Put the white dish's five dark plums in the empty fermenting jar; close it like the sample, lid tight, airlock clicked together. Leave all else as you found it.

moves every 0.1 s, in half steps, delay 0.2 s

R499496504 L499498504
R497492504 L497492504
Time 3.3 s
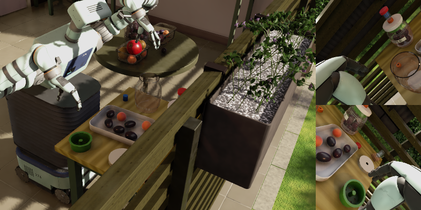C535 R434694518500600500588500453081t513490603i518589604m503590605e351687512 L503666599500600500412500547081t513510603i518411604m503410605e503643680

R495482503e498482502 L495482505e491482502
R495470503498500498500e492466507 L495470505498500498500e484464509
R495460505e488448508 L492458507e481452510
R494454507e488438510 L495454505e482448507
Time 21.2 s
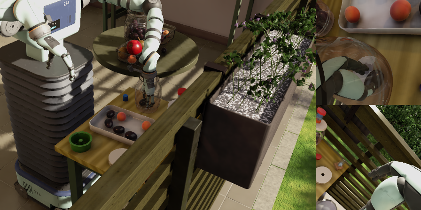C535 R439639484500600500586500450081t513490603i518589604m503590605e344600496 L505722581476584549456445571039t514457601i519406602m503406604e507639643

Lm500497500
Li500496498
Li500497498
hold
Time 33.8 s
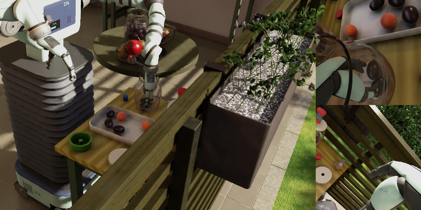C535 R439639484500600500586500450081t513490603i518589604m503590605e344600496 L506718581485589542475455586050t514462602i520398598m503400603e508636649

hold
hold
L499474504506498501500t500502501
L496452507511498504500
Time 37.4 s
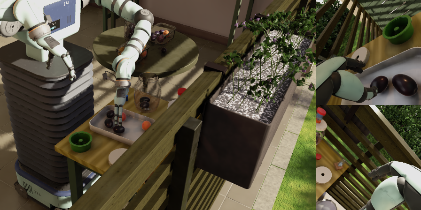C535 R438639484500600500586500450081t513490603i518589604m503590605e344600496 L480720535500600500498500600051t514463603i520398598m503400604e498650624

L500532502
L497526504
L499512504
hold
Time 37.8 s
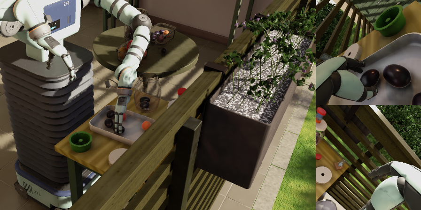C535 R439639484500600500586500450081t513490603i518589604m503590605e344600496 L480728534500600500502500600051t514463603i520398598m503400604e495655624

hold
Lt500497499i499506504m500506502
Li499508504m500509503
Li499508504m500509502
Li500508503m500509502
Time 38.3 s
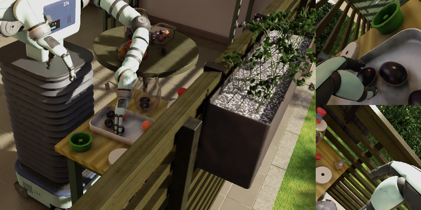C535 R439639484500600500586500450081t513490603i518589604m503590605e344600496 L481730534500600500502500600046t514462603i519402600m503403605e495656624

Li500509503m500509501
Li500509503m500509501
Li500509502m500507500
Li500509502m500509500
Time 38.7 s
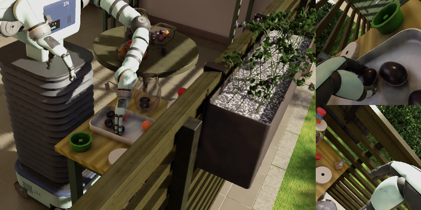C535 R439639484500600500586500450081t513490603i518589604m503590605e344600496 L481730534500600500502500600034t514460602i519413604m503415607e495656624

Lt500502500i500509502m500509500
Lt500502500i500509501m501509500
Lt500501500i500509501m501509500
Lt500497499i499509501m501507499
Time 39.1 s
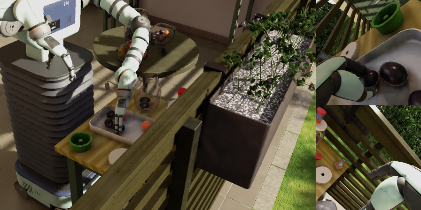C535 R439639484500600500586500450081t513490603i518589604m503590605e344600496 L481729534500600500502500600031t514464603i519421607m503422607e495655624

L500496502t501493497i499509500
L500478502
L500456502
L499440506502500500500
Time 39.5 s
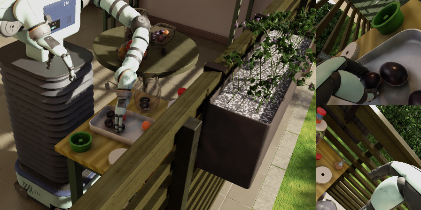C535 R439639484500600500586500450081t513490603i518589604m503590605e344600496 L481729534500600500502500600028t513468604i518427607m504426607e496655624

L502432511506500499500e516446499
L510422520509498498500e521434506
L519416535509498498500t500492497e526430522
L527418548509500498500
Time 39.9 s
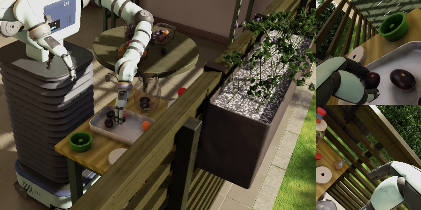C535 R439639484500600500586500450081t513490603i518589604m503590605e344600496 L481716536500600503502497600028t513468604i518428607m504427606e500643625

L532424560511500498500
L539432567511498498500
L542440570511498498500
L542444572511498498500
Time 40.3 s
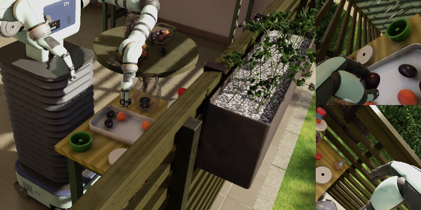C535 R439639484500600500586500450081t513490603i518589604m503590605e344600496 L488699547502600509501491600028t513468604i518428607m504426606e506629636

L542444572511498498500
L542444572511500498500
L544446575511500498500
L544450575511498498500
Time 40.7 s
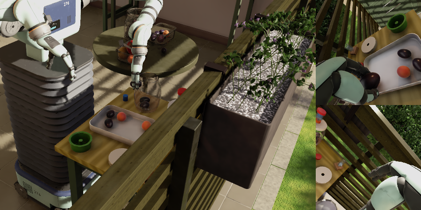C535 R439639484500600500586500450081t513490603i518589604m503590605e344600496 L497687562504599516499484599028t513468604i518428607m504426606e508619650

L541460570511498498500
L530490551511498498500
L518518530508500500500
L509518514504500499500
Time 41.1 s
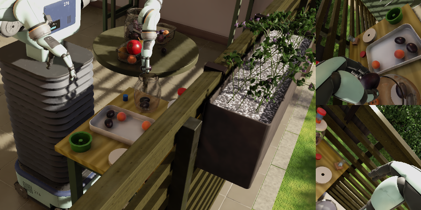C535 R439639484500600500586500450081t513490603i518589604m503590605e344600496 L506679577505597523498477597028t513468604i518428607m504426606e508614662

hold
hold
hold
hold
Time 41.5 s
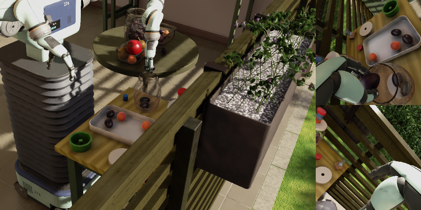C535 R439639484500600500586500450081t513490603i518589604m503590605e344600496 L508682580506596526498474596028t513468604i518428607m504426606e508615662

hold
L498518502498500502500
L496538501497500504500
L496546501497498504500e504524493
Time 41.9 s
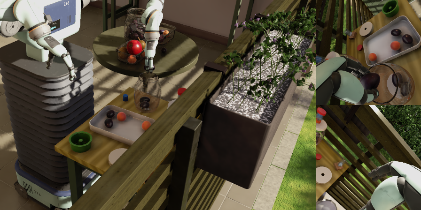C535 R439639484500600500586500450081t513490603i518589604m503590605e344600496 L508682580506596526497474597028t513468604i518428607m504426606e508616662

L495548503
L497548505504500503500
L499548506507500506500
L499550504511498506500
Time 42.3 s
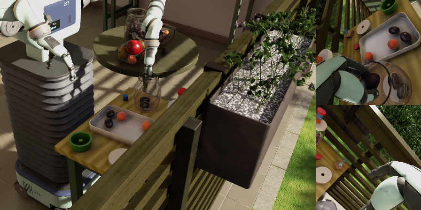C535 R439639484500600500586500450081t513490603i518589604m503590605e344600496 L507693580503597525497475597028t513468604i518428607m504426606e509622660

L499554504515498505500
L499556504518498504500
L499558504516498503500
L499552504512498502500
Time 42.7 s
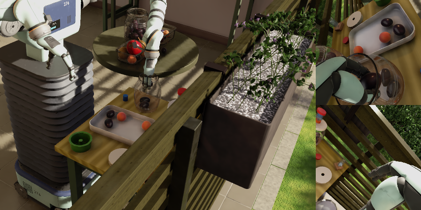C535 R439639484500600500586500450081t513490603i518589604m503590605e344600496 L507706581498594535498465594028t513468604i518428607m504426606e509628654

L499544504508500502500
L499524504504500501500
L499506504
hold
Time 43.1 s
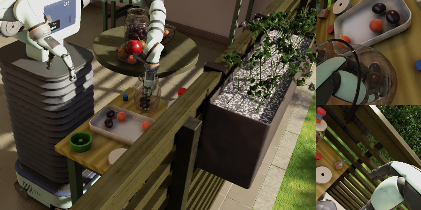C535 R439639484500600500586500450081t513490603i518589604m503590605e344600496 L507717581496590543498457590028t513468604i518428607m504426606e509634649

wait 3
Lt502489498i500501501m500491500
Lt503489497i501491499
Li501491499m501491500
Li500491498m500491499
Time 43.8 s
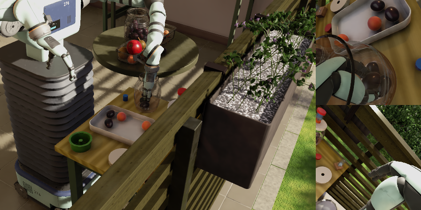C535 R439639484500600500586500450081t513490603i518589604m503590605e344600496 L507717582496590543498457590030t513465604i519424607m504422607e508635649

Lt502494498i500491497m500491498
Li499491497m500491498
Lt500497499i500491497m500493499
L498498502i500493497
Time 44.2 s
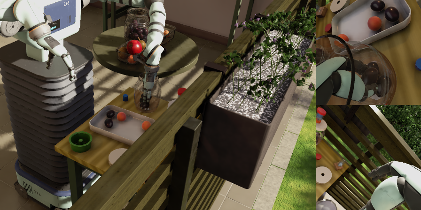C535 R439639484500600500586500450081t513490603i518589604m503590605e344600496 L507717582496590543498457590034t516457601i520411604m504411605e509634649

Li500493496m500496499
Li500496498m499495499
hold
Li500496498
